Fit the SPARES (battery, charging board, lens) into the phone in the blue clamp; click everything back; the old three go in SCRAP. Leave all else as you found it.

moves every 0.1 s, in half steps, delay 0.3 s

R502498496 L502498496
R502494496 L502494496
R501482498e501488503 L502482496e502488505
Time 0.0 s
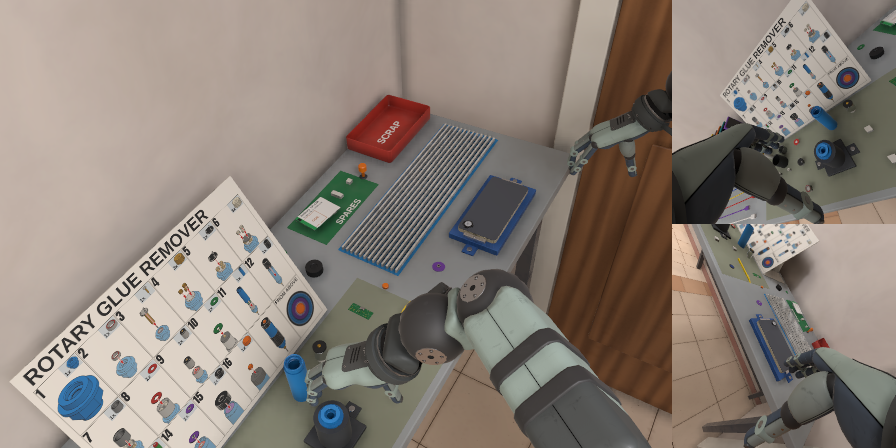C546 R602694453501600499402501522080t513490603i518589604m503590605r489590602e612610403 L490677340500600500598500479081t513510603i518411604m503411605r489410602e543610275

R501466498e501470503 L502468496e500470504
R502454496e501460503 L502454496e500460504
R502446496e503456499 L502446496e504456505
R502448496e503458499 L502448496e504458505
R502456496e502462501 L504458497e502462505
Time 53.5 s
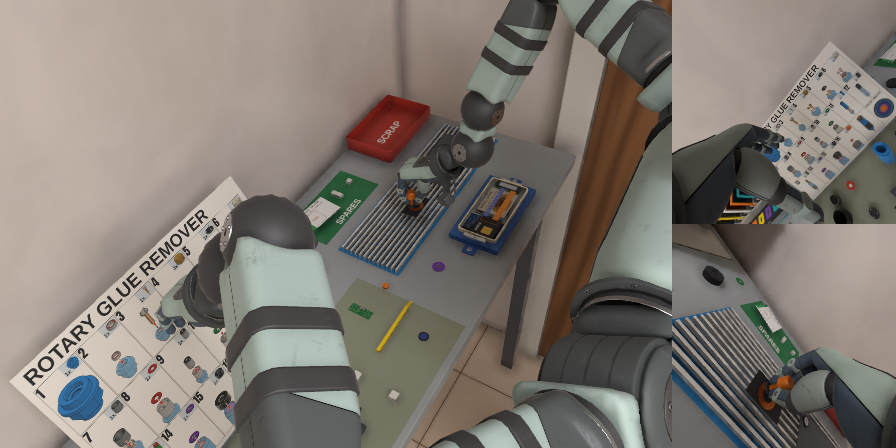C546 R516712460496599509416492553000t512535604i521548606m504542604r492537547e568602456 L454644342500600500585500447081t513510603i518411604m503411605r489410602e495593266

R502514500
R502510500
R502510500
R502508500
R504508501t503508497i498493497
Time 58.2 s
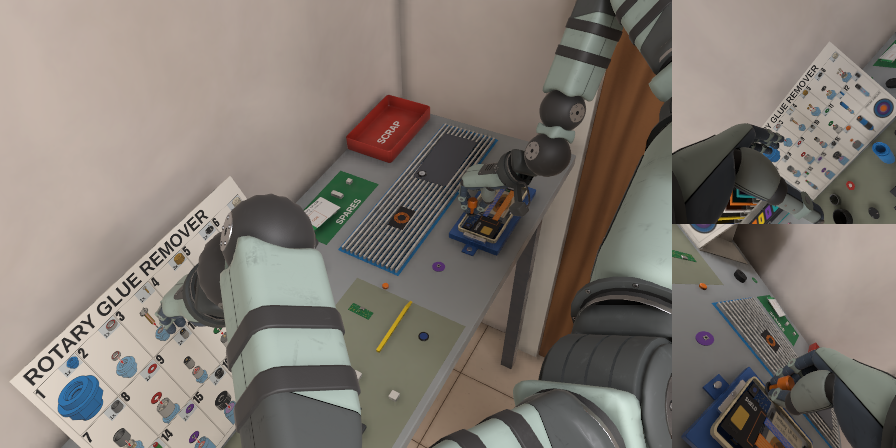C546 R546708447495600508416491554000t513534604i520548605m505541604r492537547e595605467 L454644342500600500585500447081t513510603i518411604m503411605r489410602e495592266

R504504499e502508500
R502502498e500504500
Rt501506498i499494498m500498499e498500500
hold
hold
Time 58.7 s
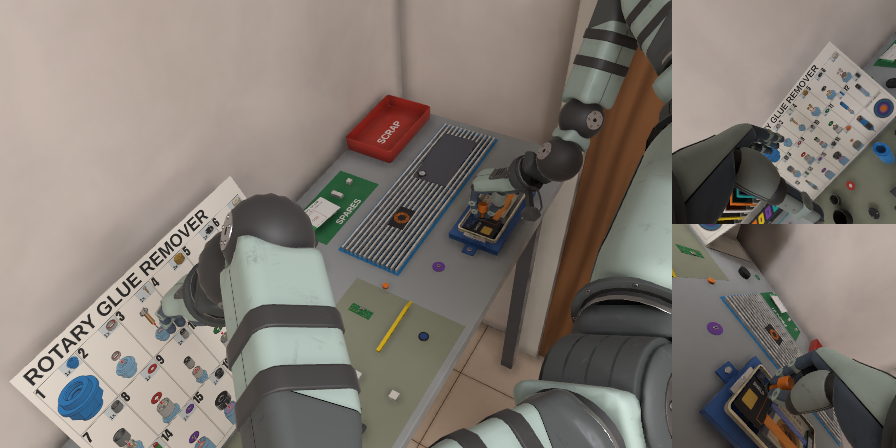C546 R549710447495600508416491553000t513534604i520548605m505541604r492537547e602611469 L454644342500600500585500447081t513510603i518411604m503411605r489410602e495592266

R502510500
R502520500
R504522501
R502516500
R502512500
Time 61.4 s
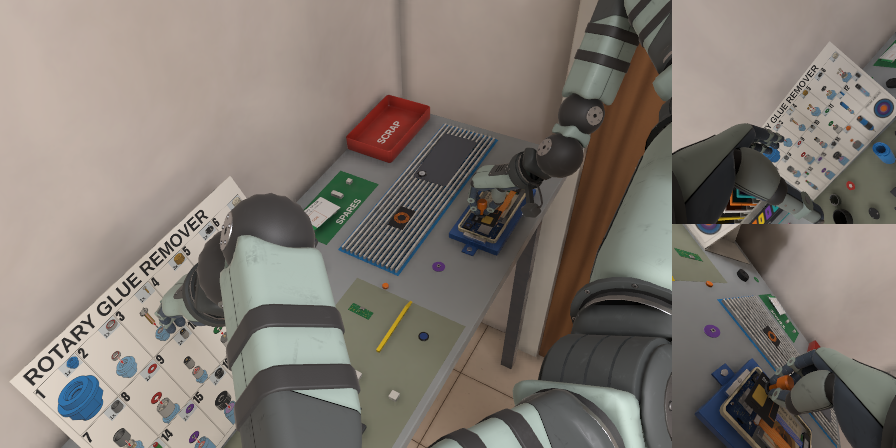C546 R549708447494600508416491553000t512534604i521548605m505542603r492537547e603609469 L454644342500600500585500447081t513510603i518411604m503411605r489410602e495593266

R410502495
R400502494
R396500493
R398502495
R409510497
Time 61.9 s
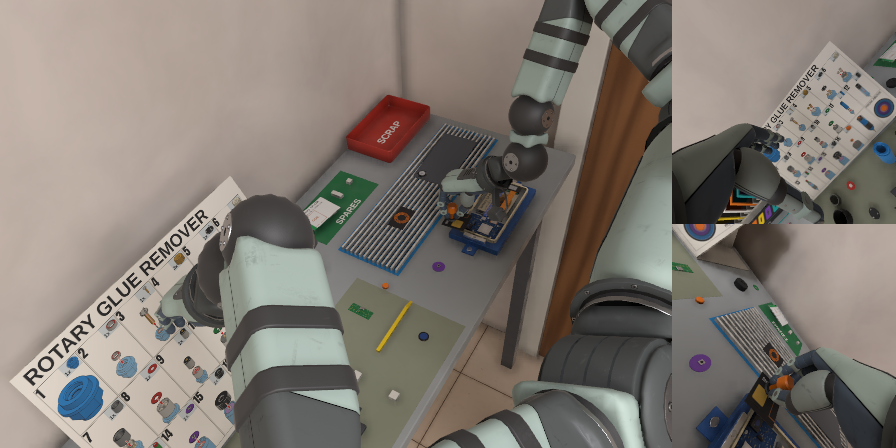C546 R533709446494600508416491553000t512534604i521548605m505542603r492537547e579603462 L453644342500600500585500447081t513510603i518411604m503411605r489410602e495593266

R424518497
R444526498
R464530499
R484526500
R496520501
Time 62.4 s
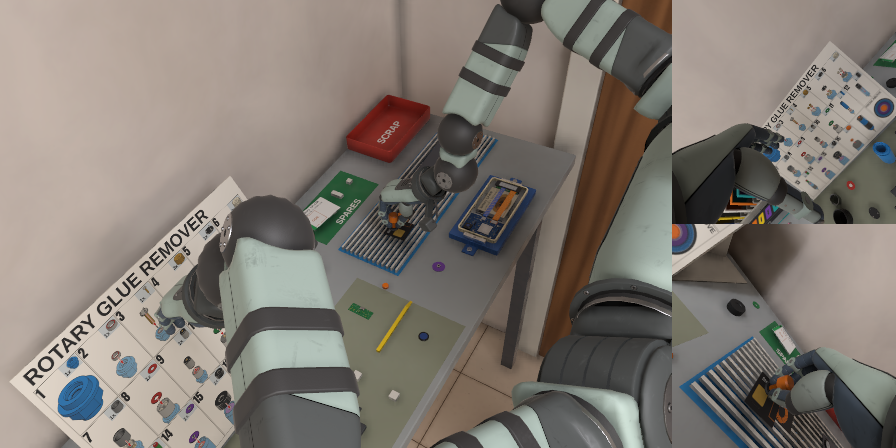C546 R506712445494600508416491553000t512534604i521548605m505542603r492537547e560606452 L454644342500600500585500447081t513510603i518411604m503411605r489410602e495593266

R502514502
R504512501
R502510500
R502508500
Rt503508497i498494498
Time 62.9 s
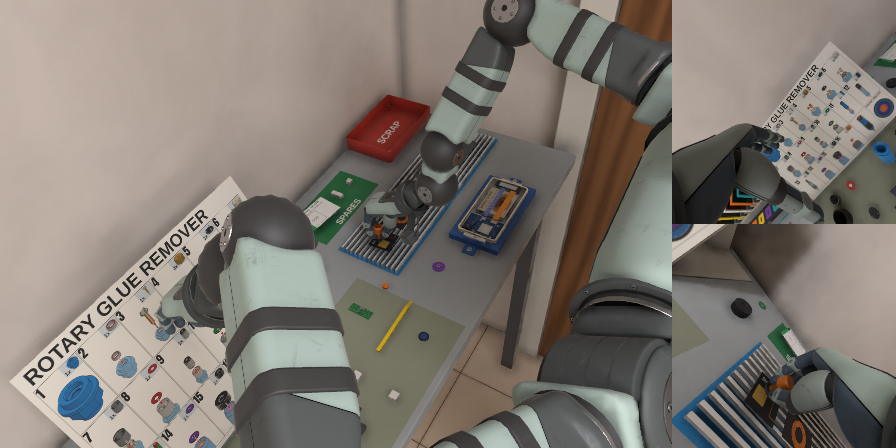C546 R501718445494600508416491553000t512534604i521548605m505542603r492537547e555613449 L454644342500600500585500447081t513510603i518411604m503411605r489410602e495593266

Rt503509497i498493498m500498499
Rt504510497m500497499
hold
Rt504511496i498493497
hold
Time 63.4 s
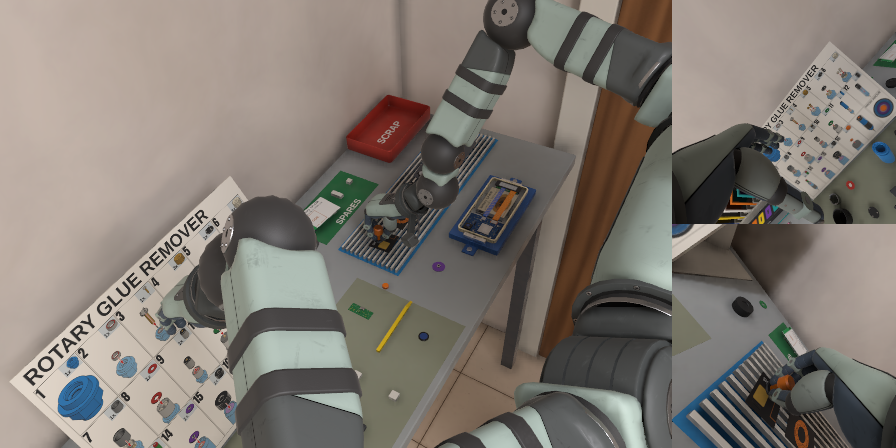C546 R501719445494599508416490553000t512534604i521548605m505541603r492537547e555614449 L454644342500600500585500447081t513510603i518411604m503411605r489410602e495593266

R504508501502500502500
R506508499508500511500e501518504
R510510497515500522500
R513510496520500529500
R515512496520500531500t503509497i498491497m500496498
R513512496520500531500
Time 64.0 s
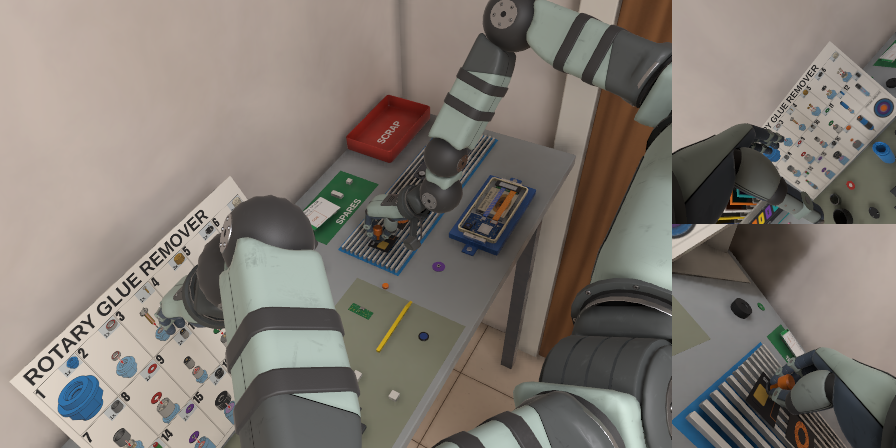C546 R501719445487598512417483552000t512535604i521548605m505541604r492537547e555615450 L454644342500600500585500447081t513510603i518411604m503411605r489410602e495592266

R513512496520500529500m499494497
R508510497512500518500 L502498502
R506508499
R506500501
R504494501498500498500
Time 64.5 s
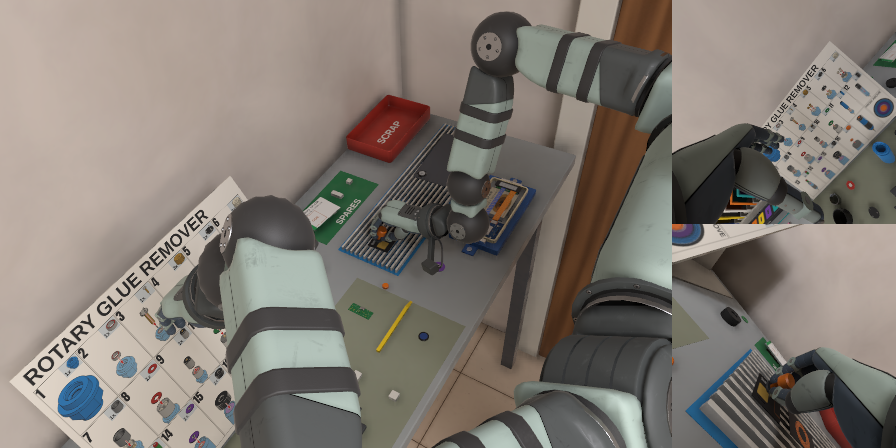C546 R502719444461588529426452547000t513536603i521549605m505542604r492537547e550622446 L454644342500600500585500447081t513510603i518411604m503411605r489410602e495592266

R502486502492500487500
R497478504485500476500t502505498i498493498m501499499
R495474505482500471500
R495476503480500471500t502506498
R495480503478500469500
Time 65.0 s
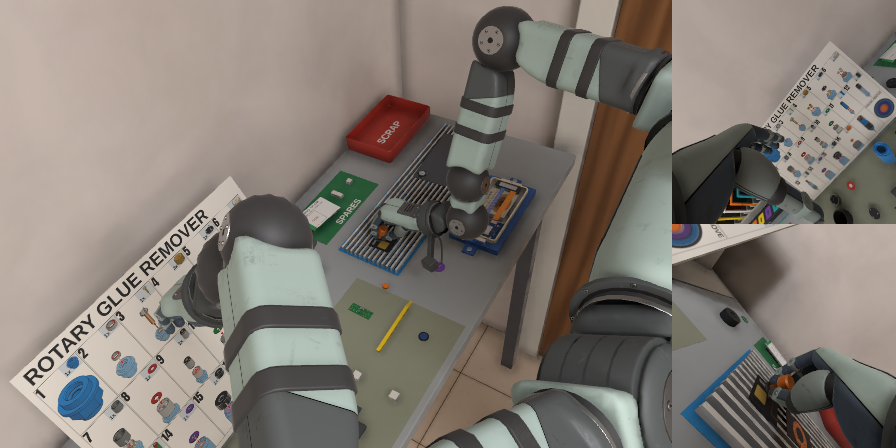C546 R502718445467591525423458548000t513535604i521548605m504540603r492537547e552621447 L453644342500600500585500447081t513510603i518411604m503411605r489410602e495592266

R495484503480500471500
R498490502488500482500
hold
hold
R504498501500500500500
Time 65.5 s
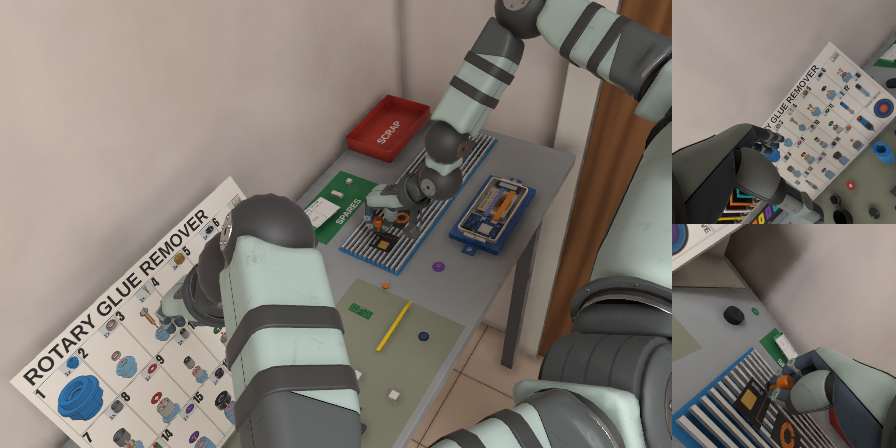C546 R501713445493599509416489553000t513534604i521548605m505541603r492537547e560612453 L454644342500600500585500447081t513510603i518411604m503411605r489410602e495592266

hold
R502500500
R502498500
R510488503
R521478509
R542478518
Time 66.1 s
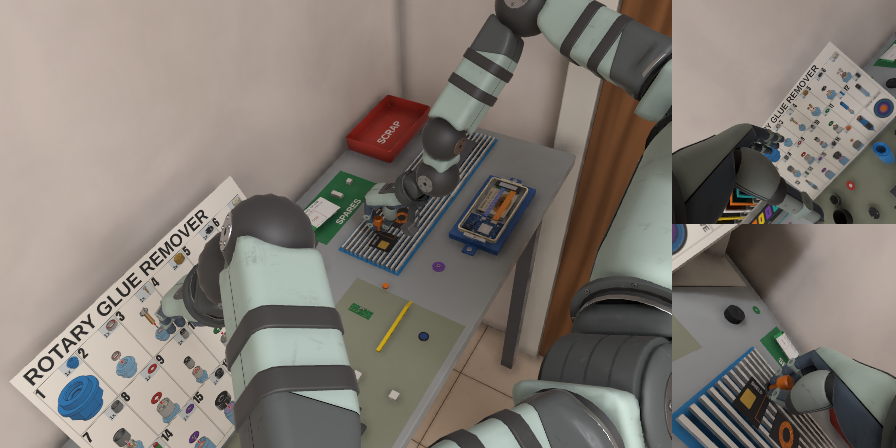C546 R501713445494600508416491553000t513534604i521548605m505541603r492537547e560611453 L454644342500600500585500447081t513510603i518411604m503411605r489410602e495592266

R563484527
R583492538
R596498546e598494547
R604500547
R602500547
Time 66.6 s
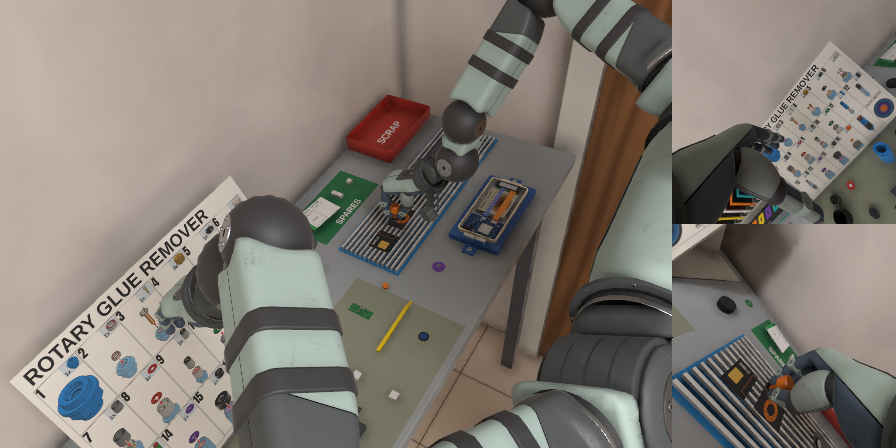C546 R509709449494600508416491553000t513534604i521548605m505541603r492537547e567607457 L454644342500600500585500447081t513510603i518411604m503411605r489410602e495592266

R602500547
R603500545
R601498543e641520500
R597500542502500498500t501508497m499497498
R582502534
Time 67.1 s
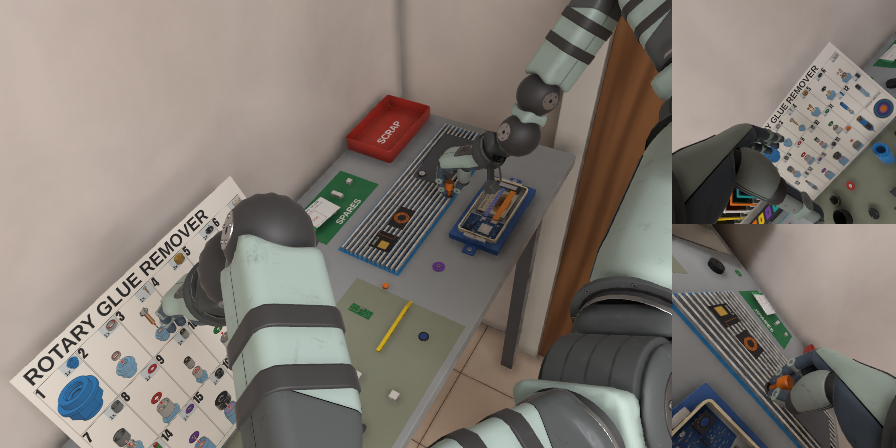C546 R539708463494600507416491553000t513534604i521548605m505541603r492537547e599606468 L454644342500600500585500447081t513510603i518411604m503411605r489410602e495593266

R569502526500498500500t501509497
R552504520t502510497i498492497m500496498
R536506515t502507498i498494498m500498499
R523506507
R512506504
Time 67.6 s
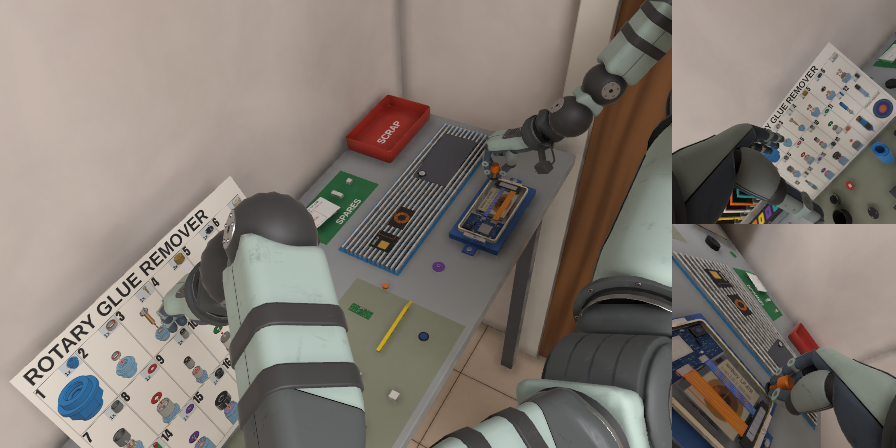C546 R560708472493599507416490553000t513534604i521548605m504540603r492537547e628608465 L454644342500600500585500447081t513510603i518411604m503411605r489410602e495592266

hold
hold
hold
R503510496
R505520495
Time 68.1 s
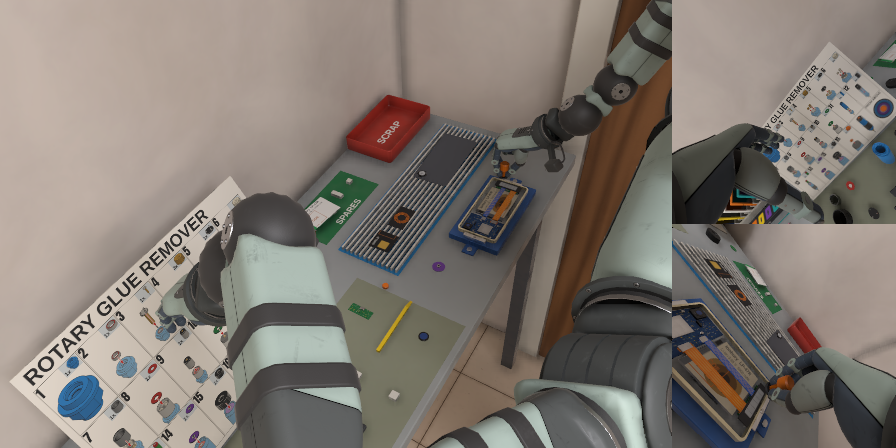C546 R564710474493600507416490553000t513534604i520548605m504540603r492537547e628607465 L454644342500600500585500447081t513510603i518411604m503411605r489410602e495592266

R507520495
R505516497
R504512499
R502510498
R500508498
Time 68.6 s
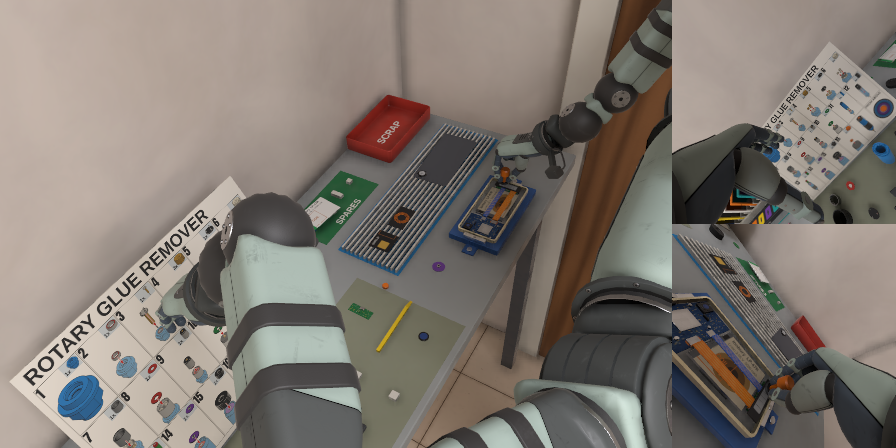C546 R564714474493600507416490553000t513534604i520548605m504540603r492537547e630611465 L454644342500600500585500447081t513510603i518411604m503411605r489410602e495592266

R502508498
R502510498500502498500t502509497i499493498m500499500
Rt502510496i498492497m500498499
Rt502511496
hold
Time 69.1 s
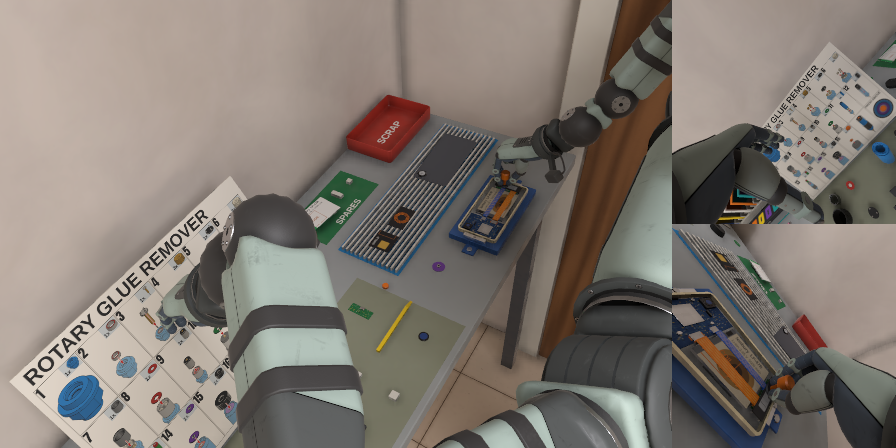C546 R565715474493599508416490553000t512534604i520548605m504540603r492537547e632614465 L454644342500600500585500447081t513510603i518411604m503411605r489410602e494592267

Rt503511496
hold
R504504499
R502476498500498500500
R502450498
R502454498t502508497i499492497m500498499
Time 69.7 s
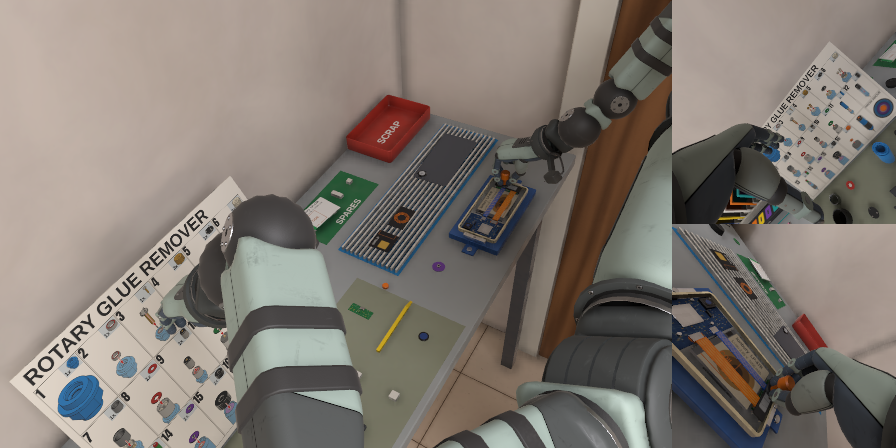C546 R564715473493599508416490554000t512534604i520548605m504540603r492537547e632615465 L454644342500600500585500447081t513510603i518411604m503411605r489410602e494592267

R503478496t502506498i499493498m500499500
R503492496i499494498
hold
Rt501505499i499495498m501500500
Rt500504499i499496498m501501500r500499501
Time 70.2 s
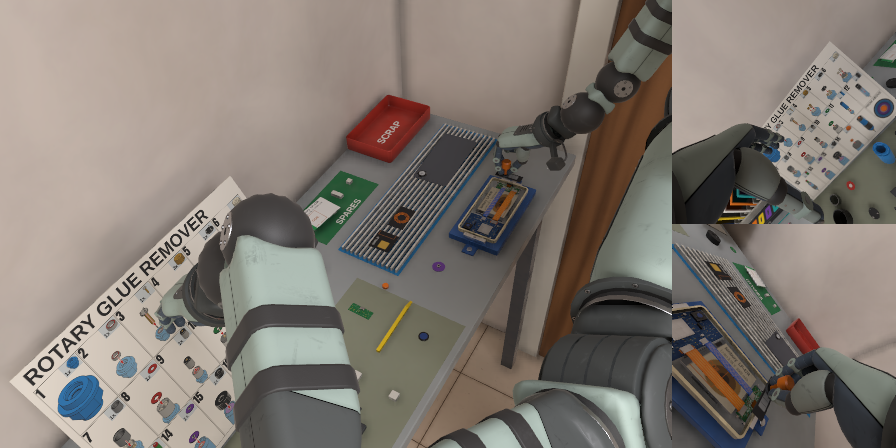C546 R565708473493599508416490553000t513534604i520548605m505541603r492537547e627604464 L454644342500600500585500447081t513510603i518411604m503411605r489410602e495592266

Rt501504499i499496499
Rt501506498m500499499
R500498498t501508497i499494498m499498499
R488498498
R472500500r500501500e503520505
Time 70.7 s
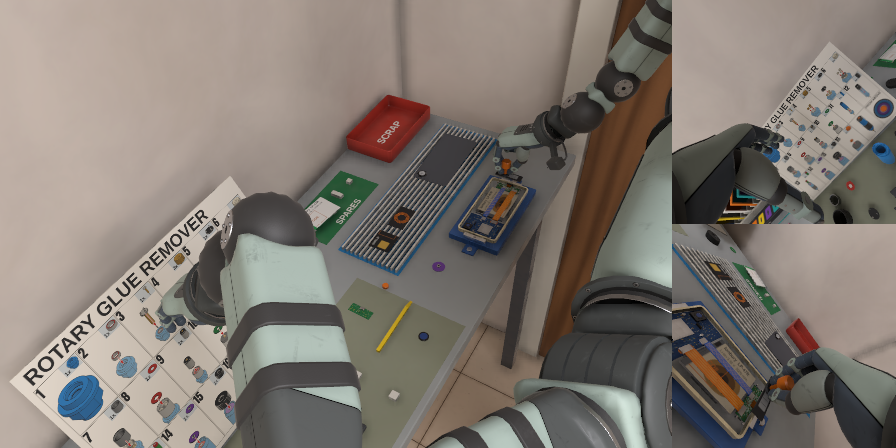C546 R565708474493599508416490553000t513534604i520548605m505542604r492536547e627603464 L454644342500600500585500447081t513510603i518411604m503411605r489410602e495592266

R453502501t501505499i498495499m500499500
R439500503t501504499i498496499m501500500e478532513
R426500508500502500500r500500501e431506518
R415500504r500499501e394490517
R403502500t502506498i499495498
